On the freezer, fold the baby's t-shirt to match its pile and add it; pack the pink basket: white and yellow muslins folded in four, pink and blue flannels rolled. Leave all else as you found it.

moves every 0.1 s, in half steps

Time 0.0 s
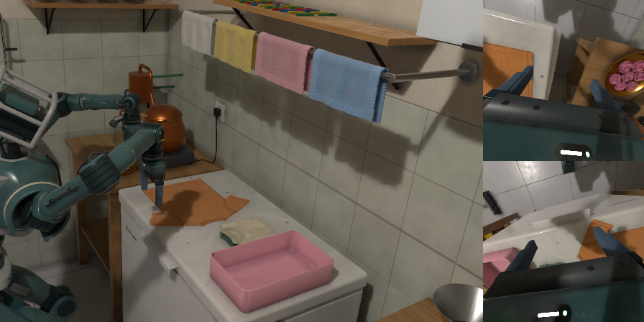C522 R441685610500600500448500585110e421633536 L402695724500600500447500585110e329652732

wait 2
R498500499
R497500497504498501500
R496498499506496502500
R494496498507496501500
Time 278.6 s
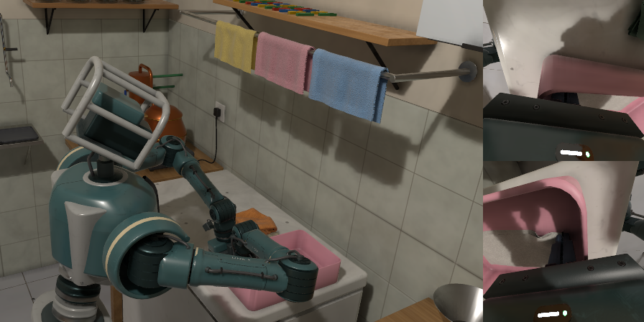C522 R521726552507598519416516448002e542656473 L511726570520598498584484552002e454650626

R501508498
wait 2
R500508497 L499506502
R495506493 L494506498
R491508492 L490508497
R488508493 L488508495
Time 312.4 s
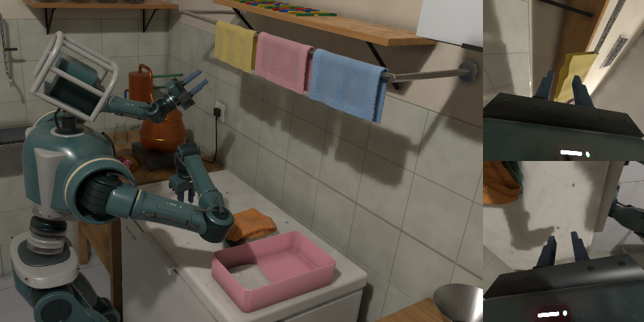C522 R467699629495596527425514435030e495669547 L473603697574439529448421468036e366642714

R458484538520470511500e505484504
R456478541524468512500e505480504
R450472545527466514500e505480504
R448466548530466514500e505478507
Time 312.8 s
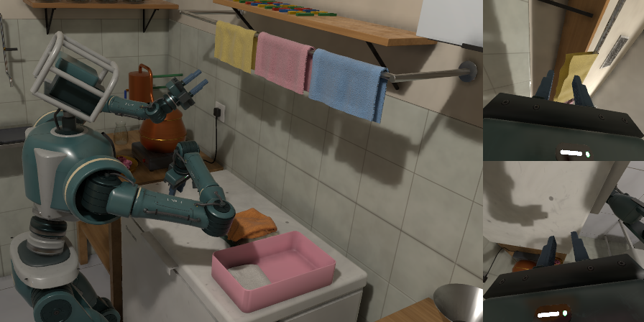C522 R456693638477588541441521422030e496665548 L473603697574439529448421468036e366642714

R445458551534466515500e505474507
R445450551540466515500e503474505
R446442549544468513500e503474505
R450434552547470513500e502472510
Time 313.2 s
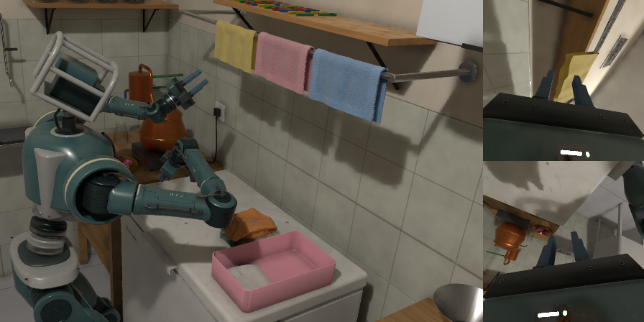C522 R444682649457570557458541419030e497659550 L473603697574439529448421468036e366642714

R457426552549476512500e503470505
R464420550554482510500e503468503
R472414550555486509500e501466508
R485410550556492507500e500466510
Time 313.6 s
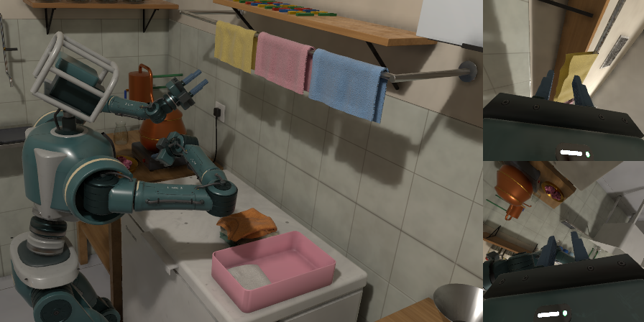C522 R437663661444539573464568436030e498652552 L473603697574439529448421468036e366642714

R501406550559502504500e501466506
R513404547558510501500e498466506
R525404542558516499500e496462507
R541408539556524495500
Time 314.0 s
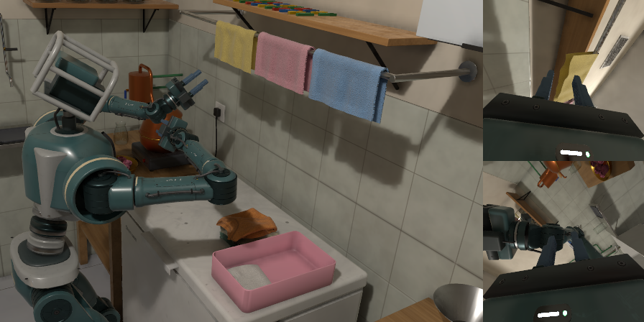C522 R442643671452504588461589475030e497644554 L473603697574439529448421468036e366641714

R554412535553532492500e496464505
R564416527549536491500e495466506
R574422520543542489500e493462505
R581428512540548486500e493464505
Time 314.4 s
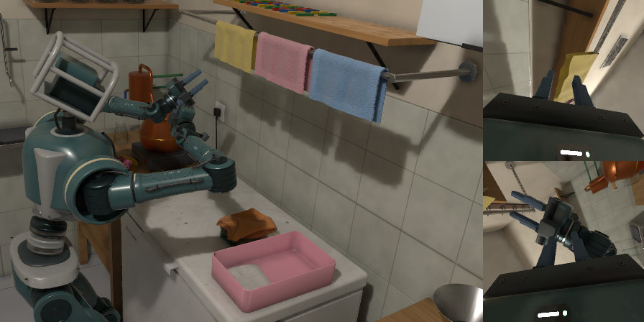C522 R456625676478475594468593518030e496636555 L473603697574439529448421468036e366642714

R586436503536552485500
R588444494531556484500
R584452486526556485500
R582458479521556484500e491468505
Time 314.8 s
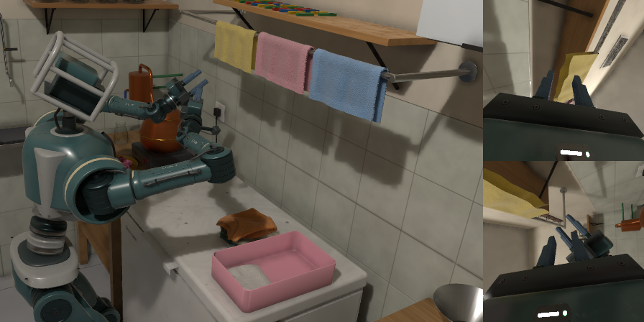C522 R475613674513455588493589546030e495629556 L473603697574439529448421468036e366641714

R578464471516556484500e488464505
R570470465513556485500e489470504
R562476463509554486500e491476505
R555480462507550488500e492480506
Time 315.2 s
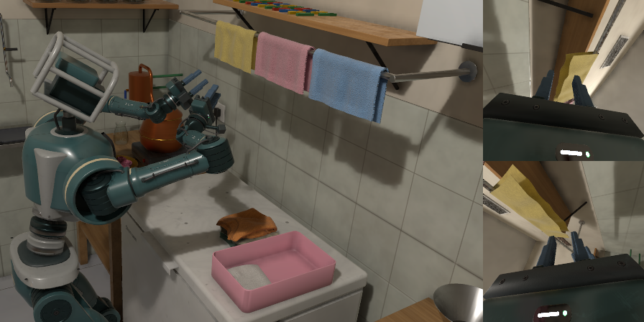C522 R489608667538446575520584550030e492622556 L473603697574439529448421468036e366642714

R547484461505544488500e491480505
R542488462503542490500e491480505
R535488464502538491500e492484506
R527490468502532494500e493486505
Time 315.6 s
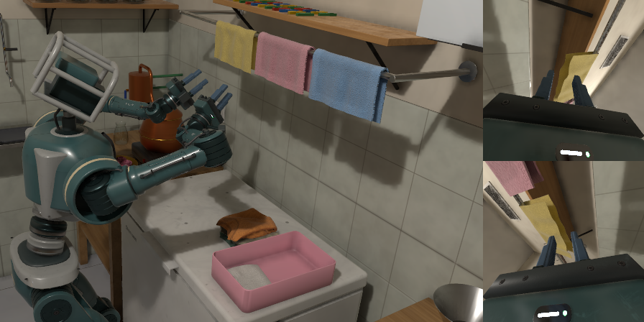C522 R498605659555441559542581542030e491618557 L473603697574439529448421468036e366642714

R521494471501528496500e495488503
R515496476500522497500e495492503
R510496482500516497500e496494502
R507498488500510497500e499498502
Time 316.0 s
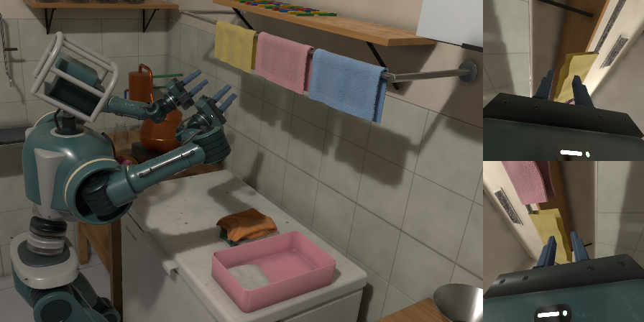C522 R502603653563439549551579533030e489616558 L473603697574439529448421468036e366642714

R505498494501506498500e499498502
hold
R500500500500500500500
hold
hold
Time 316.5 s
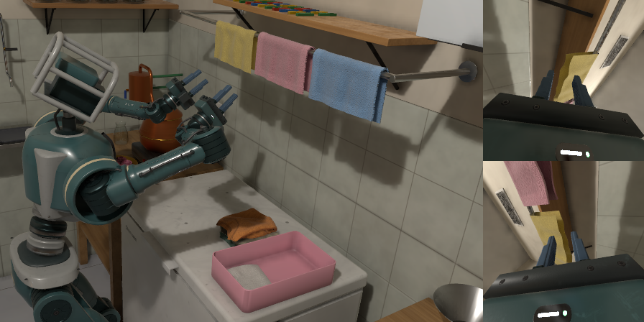C522 R502603652563439547552579533030e489616558 L473603697574439529448421468036e366642714

R506488502504502498503 L505488504501496496500
R510476503508506496504 L508474506500494490500
R513472503509508495500 L509470508499494489500
R513472503509508495500 L509470508499492489500
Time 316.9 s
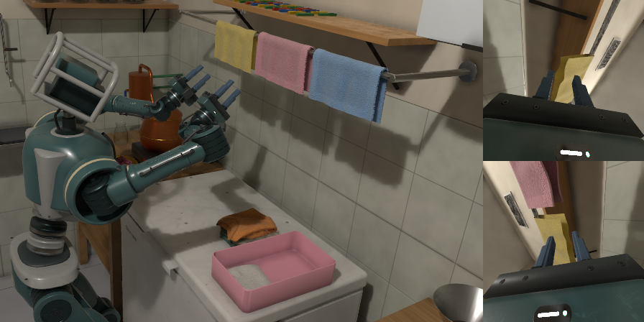C522 R504598653563434541556575535034e489616560 L475597698568434532444425465036e370641714

R513472503511506496500 L509470508499492489500
R513474503511506496504 L509472508499494489500
R513474503509506495500 L509470508500494490500
R513474503508506496500e493494515 L509472508500494490500
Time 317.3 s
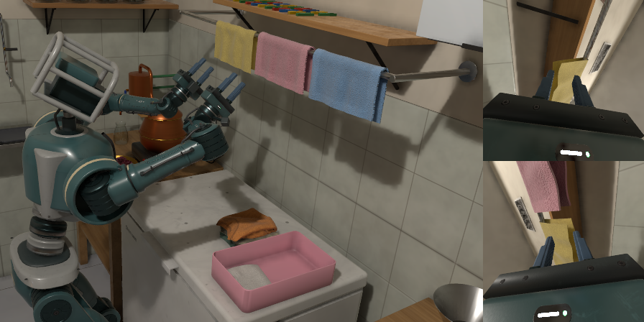C522 R507592653563429533560570537038e488616563 L477591700561429536440430462036e376640713

R515476504e493492512 L509476508
R513480506503502500500e495494506 L514480509498498499500
R515482507 L514482509
R515484507500500500500 L514482509
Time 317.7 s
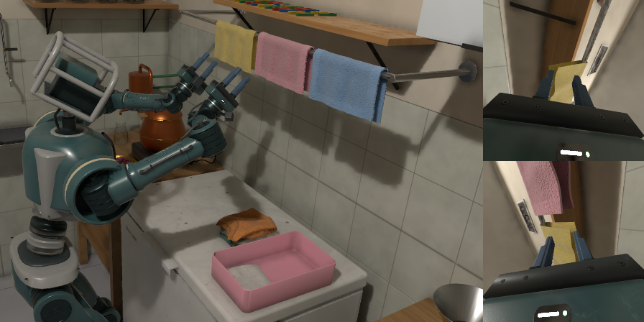C522 R511588655563428530561569538038e487615565 L480586702559428537439430462036e380639712

R509490505 L509490505
hold
hold
hold
R506496502 L505494504
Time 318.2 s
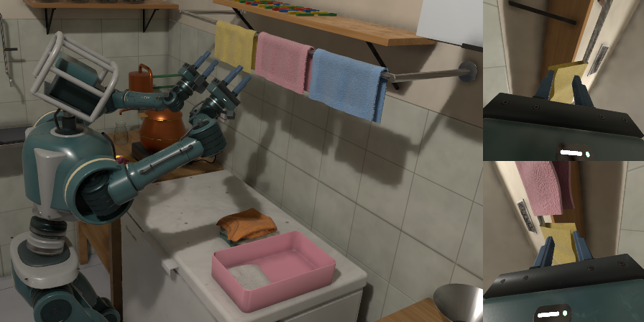C522 R511587655563428530561570538038e486615565 L481585702559428537439430462036e381638712

R512490505 L511488506
R513486506 L512486507e508490496
R511486506 L511486506e505488497
R511486506 L511486506e508492496
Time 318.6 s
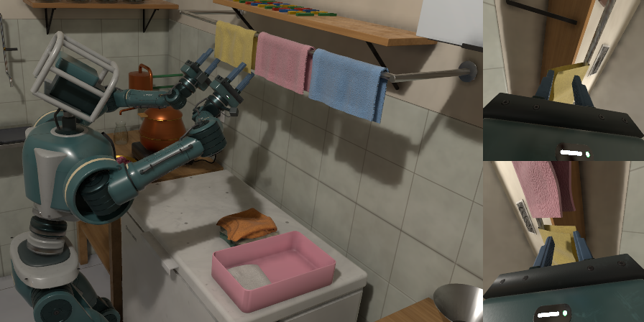C522 R514584656563428530561569538038e486614566 L483583704559428537439430462036e382636711

R511486506500500500491 L511488506501500498492e508494496
R506490502 L506492502
R500496500498498499481 L500494500500500500483
R497496497 L497496497
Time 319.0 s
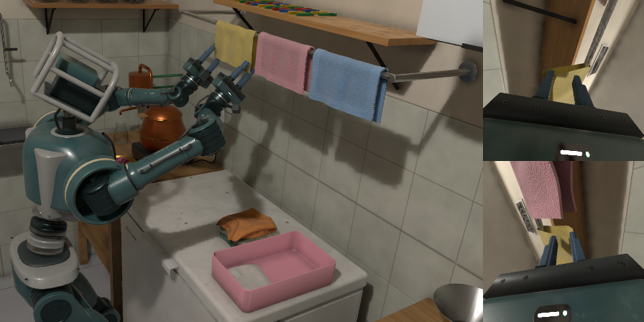C522 R515582657562428531561569538020e486614566 L484581704559428537439431462036e383635710

R497498497500500500490 L497496497500500500473
R497498497 L496498499
R496496499500500500490 L496496499500500500476
hold
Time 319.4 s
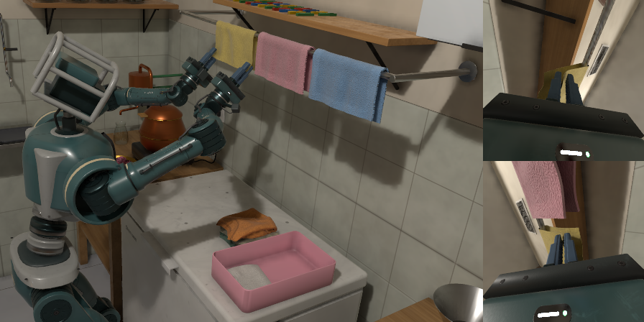C522 R514582657562428531561569538002e486614565 L484580704559428537439431462006e383635710

R498496499 L498496499
R498498499
hold
hold
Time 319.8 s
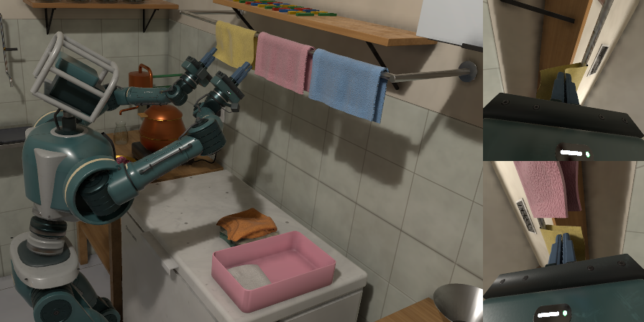C522 R514581656562428531561569538002e486613565 L483579704559428537439431462002e383635710

hold
hold
hold
hold
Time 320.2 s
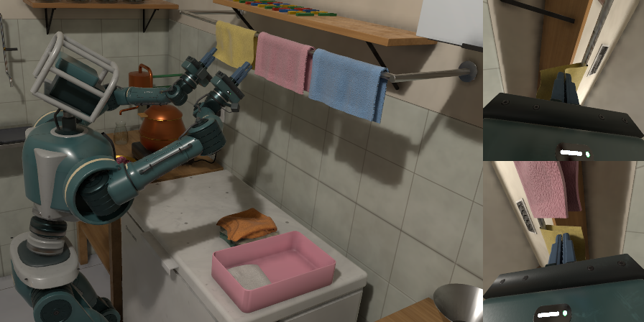C522 R514581656562428531561569538002e486613565 L483579704559428537439431462002e383635710

hold
hold
hold
R488506493496500507500 L489508491496500507500
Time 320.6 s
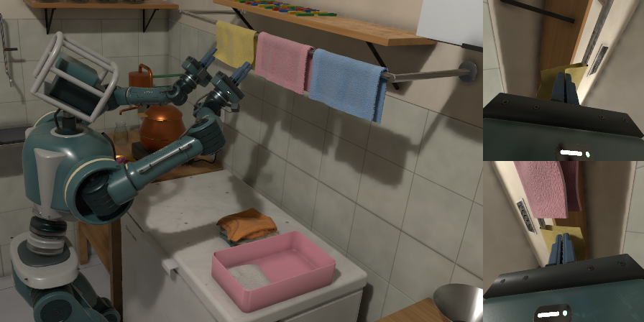C522 R514581656562428531561569538002e486613565 L483579704559428537439431462002e383635710

R473512486491500514500 L477516484491500514500
R466512482490500515500e498482480 L470518480490500515500
R470514483490500515500e496482483 L473518483492500516500
R473516486492502516500 L476518485492500516500
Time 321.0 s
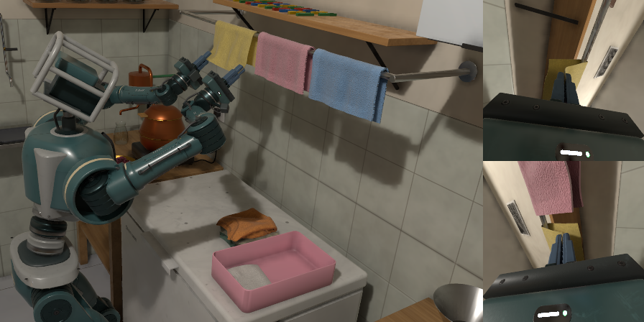C522 R508584653570438536553578533002e485610561 L478583700566437541447422467002e377634712

R474516484492502516500 L479518485490500515500
R473516486490500515500 L477520484490500515500
R476516485490500515500 L479518485490500515500
R477516487490500515500 L479520488490500515500
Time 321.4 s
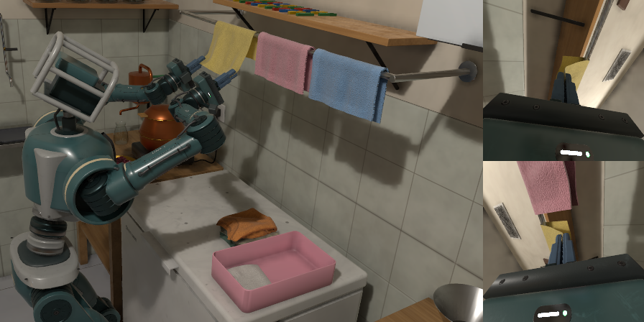C522 R503587650576447539545585528002e485609558 L473587697572447545455415472002e372632712

R479518488492500516500 L479520488490500515500
R480518489492500516500 L479520488490500515500
R482518488490500515500 L480520489492500516500e481484498
R482520488490500515500 L480520489490500518500
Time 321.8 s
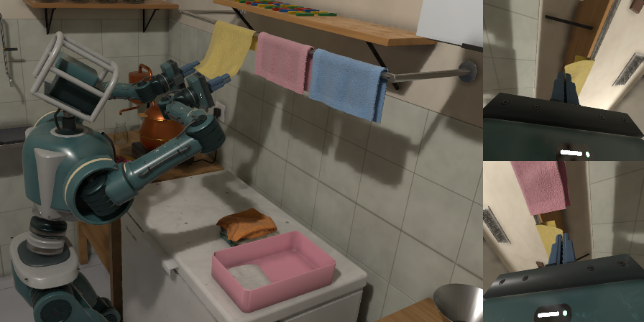C522 R498592647582461543533592521002e485608557 L468592694578460548467408479002e368630712

R482520488490500515500 L482520488489500517500
R480520489490500515500 L483520489490500515500
R483522489492500516500e494492498 L483520489490500515500
R485522490492502516500 L482520490490500515500
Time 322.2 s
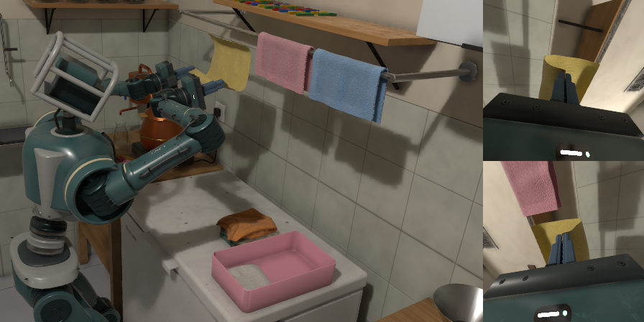C522 R494596644586474545522597514002e485607556 L464596691582474551478403486002e365628712

R483520489490500515500 L482522490490500515500
R484522492490500515500 L485520490490500515500
R485522490490500515500 L486520491490500515500
R486522491490500515500 L486522491492500516500
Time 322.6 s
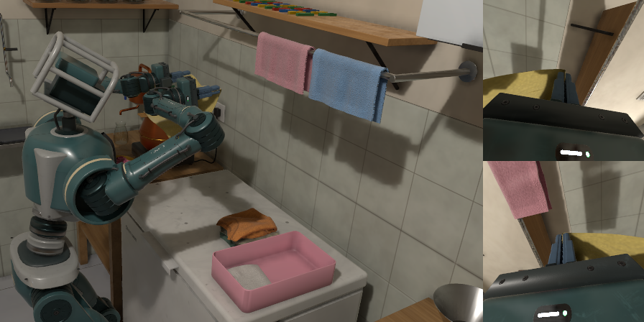C522 R490601642588488546510599507002e484606556 L461601689584487552489401493002e363627712

R488520493490500515500 L487522494492500516500
R489522494490500515500 L489520494490500515500
R491522495490500515500 L489522494489500517500
R493522496490500515500 L492522494489500517500
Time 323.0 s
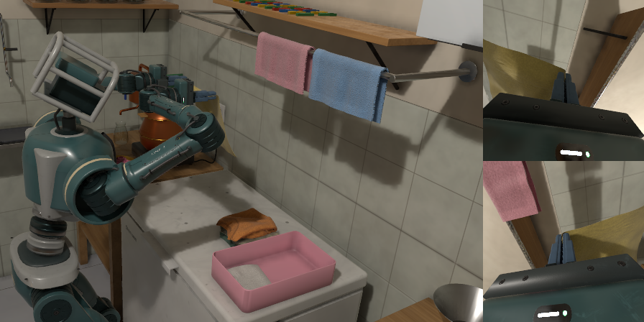C522 R487606641588501547499600499002e485607556 L458606688585501552501400501002e362625711

R493520496492500516500 L494520495492500516500
R494522495490500518500 L494520495492500516500
R494522495489500517500 L491522495490500515500e498490496
R494522495490500515500e497494500 L493522496490500515500e497490497
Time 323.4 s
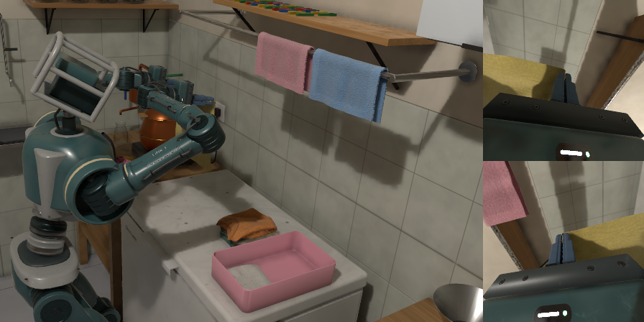C522 R486610640587514546488599493002e485608557 L457610687584513552512401507002e362624711

R493522496490500515500e493488496 L493522496490500515500e500492497
R493522496490500515500e493488496 L493522496490500515500
R494522495490500515500e494492498 L495522496490500515500
R495520496490500515500e495492496 L495522496490500515500
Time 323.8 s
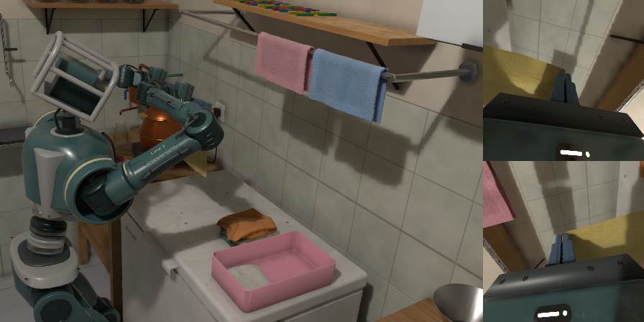C522 R484615639585529545476596485002e484605556 L455615686582528550524404515002e362623711

R495520496492500516500e495492496 L495522496492500516500
R494522498492500516500e495492496 L494520498490500518500
R494522498490500515500e494492498 L494520498489500517500
R497520497489500517500 L495520496490500515500
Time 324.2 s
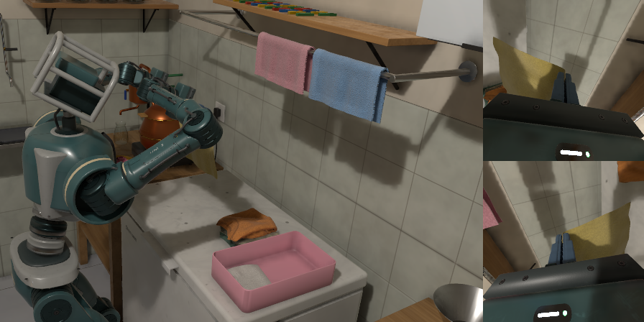C522 R483620638581541542465591478002e483604555 L454620685577542548536409522002e362622710

R497520497489500517500 L495520496492500516500
R497520497490500515500e502502501 L497520497492500516500
R496518499490500515500e496494499 L496520499490500515500
R496518499490500515500e495492496 L496520499490500515500
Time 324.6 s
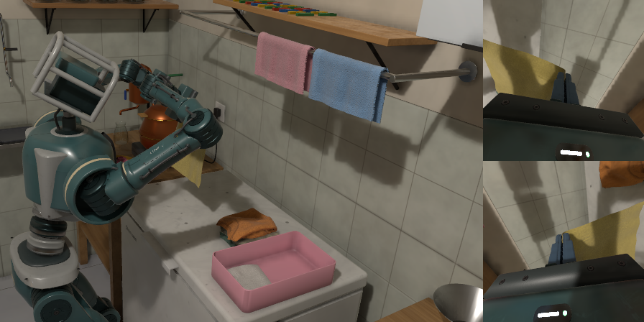C522 R482624638575554538454584472002e483604555 L453624684572554544546416528002e364621710

R497518497490500515500e497494497 L497518497490500515500
R498518496490500515500 L497518497490500515500
R497518497492500516500 L497518497492500516500
R496518499492500516500 L497516497492500516500
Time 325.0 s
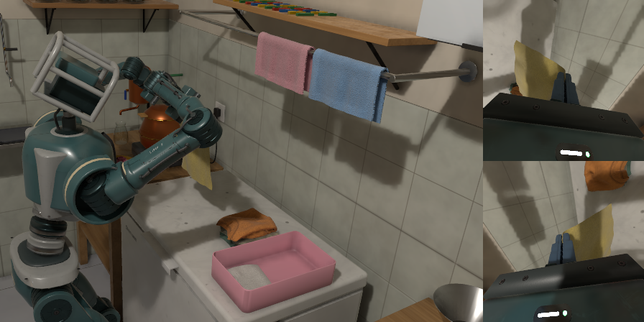C522 R482628637568565534445576466002e483604555 L452628684565565540555424534002e366621710

R497516497490500515500 L497516497490500515500
R497516497490500515500 L496518499490500515500
R498518499490500515500 L498518499490500515500
R498518499490500515500 L498516499489498517500
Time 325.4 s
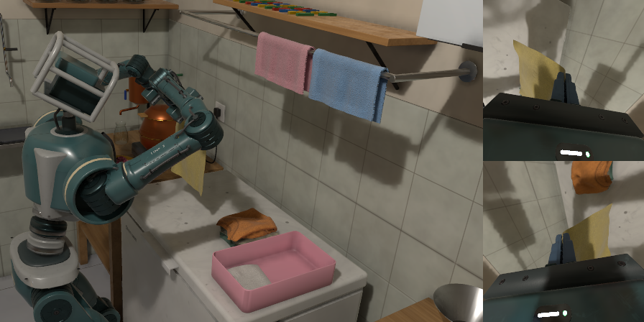C522 R481632637560575529436566461002e484606557 L452632684557574535563433539002e368621709

R498516499490500515500 L498516499490498518500
R498516499490500515500e499500504 L497516497492500516500
R498516499490500515500e496494502 L498516499490500515500
R498514499490500515500e496494502 L497514500490500515500
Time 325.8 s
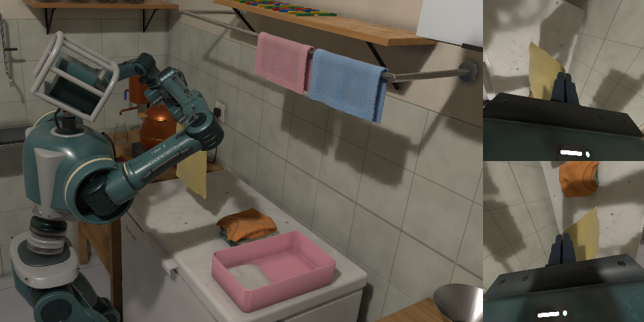C522 R480636636551583523429555456002e484606558 L451636683547583529571445544002e371620709

R498514499492500516500e497498503 L498514499490500515500
R498514499492500516500e501504506 L498514499490500515500
R500512500490500515500e501506508 L500514500491500514500
R500508500 L500508500495500509500
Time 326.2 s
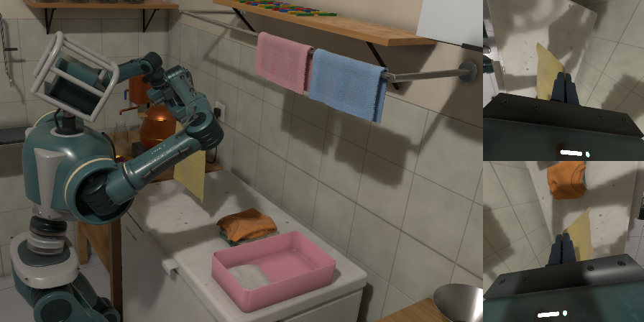C522 R480639636540590517423543453002e484607559 L451639683537590523576456547002e374621709

hold
hold
hold
hold
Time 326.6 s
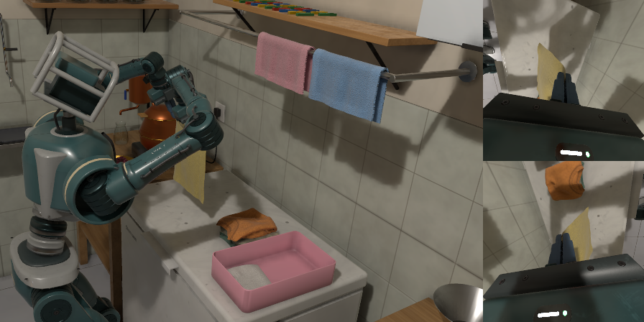C522 R480639636540590517423543452002e484607559 L451639683536591523577458548002e374620708

hold
hold
hold
hold
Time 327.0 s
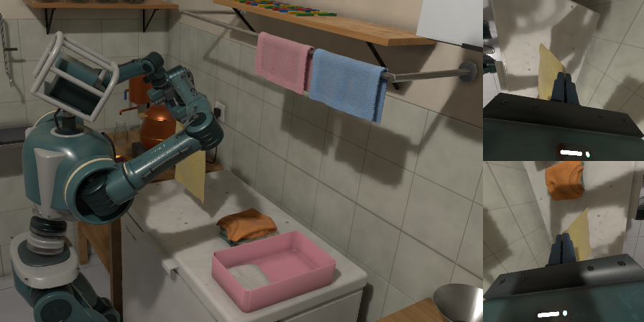C522 R480639636540590517423543452002e484607559 L451639683536591523577458548002e374620709

hold
hold
hold
hold
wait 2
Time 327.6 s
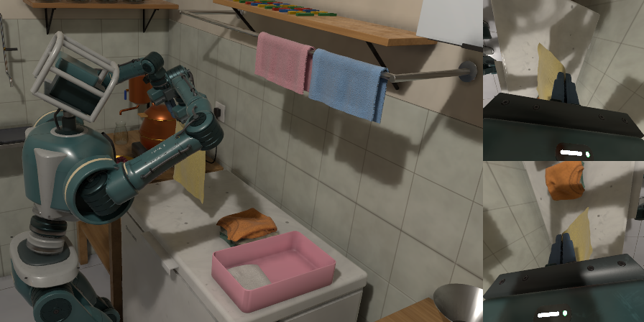C522 R480639636540590517423543452002e484607559 L451639683536591523577458548002e374620709

B500498500
B500494500
B500490500
B500486500
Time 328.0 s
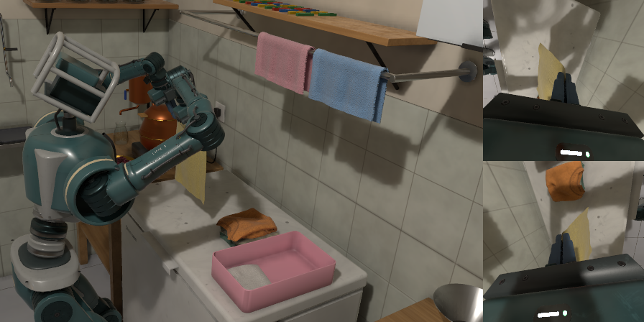C522 R481639635540590516423543452002e485607557 L452639682536591522577458548002e376620707

B500482500
B500479500
B500476500
B500474500
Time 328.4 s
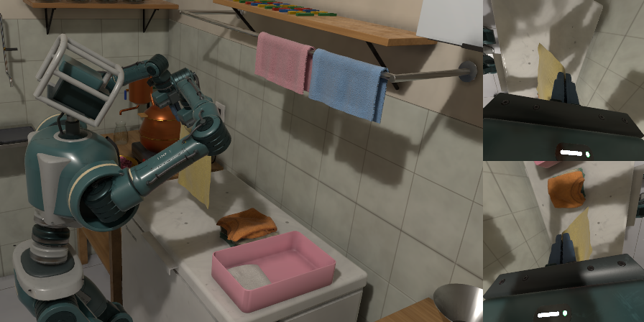C522 R486639627540590517423543452002e490607550 L457639674536591523577458548002e380620699

B500472500
B500469500
B500467500
B500465500
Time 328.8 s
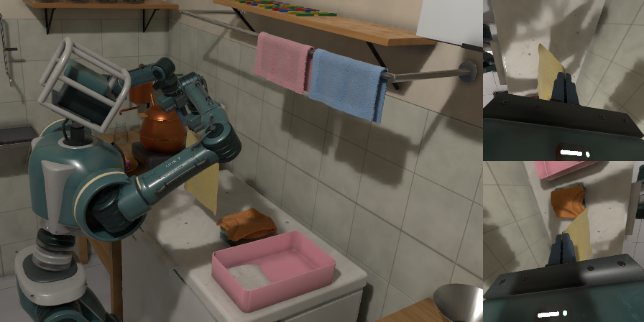C522 R493639615540590517423543452002e497607538 L464639662536591523577458548002e387620688

B500463500
B500463500
B500462500
B500462500
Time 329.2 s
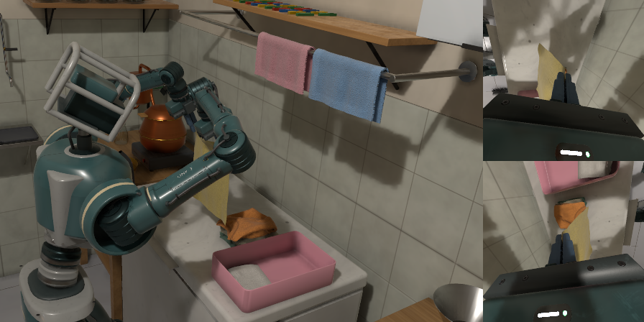C522 R501639603540590517423543452002e506607524 L471639650536591523577458548002e396620674

B500462500
B500462500
B500463500
B500464500
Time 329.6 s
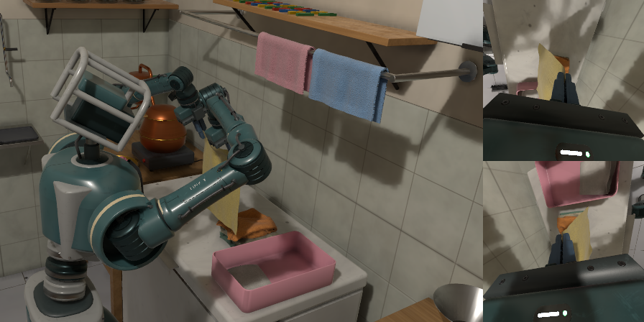C522 R511639587540590517423543452002e514607510 L481639634536591523577458548002e405620659

B500466500
B500467500
B500469500
B500471500
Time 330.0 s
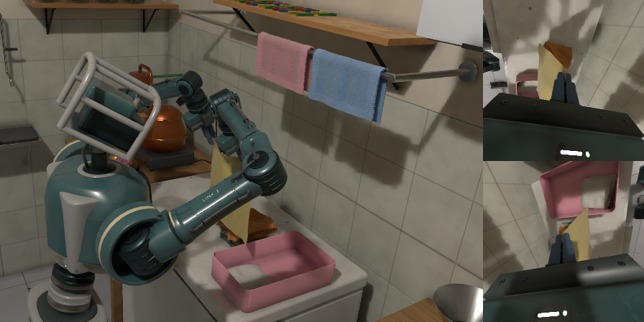C522 R518639575540590517423543452002e522607498 L489639621536591523577458548002e412620647

B500475500
B500478500
R499500502499500502500 B500480500
B500484500
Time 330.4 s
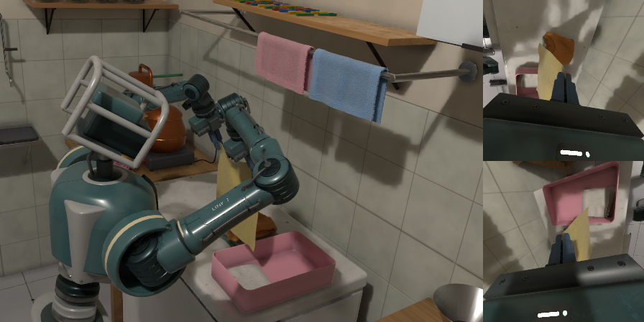C522 R524639566539590516423542452002e527607489 L494639613536591523577458548002e418620638

B500487500
B500491500
B500494500
hold
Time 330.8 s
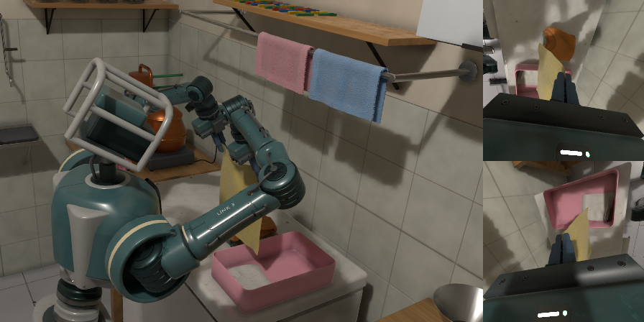C522 R526639562539591516423542452002e530607485 L497639609536591523577458548002e420620635

R499500502
hold
hold
hold
hold
